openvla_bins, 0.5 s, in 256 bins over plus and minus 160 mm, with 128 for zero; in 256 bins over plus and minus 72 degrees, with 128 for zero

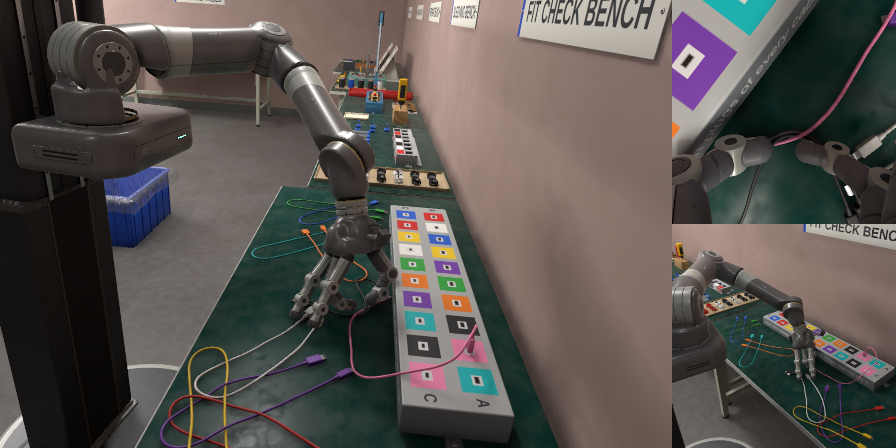R 48 156 952, 10 99 10, -87 14 -47, 21, tips 0 -23 159, 30 115 165, 0 21 160, -30 123 158. Base. Camera 1280, 6 -92 -39

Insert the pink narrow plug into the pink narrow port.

119 97 92 146 159 143 54 128 128 127 128 132 125 128 128 128 128 128 128 128 128 128
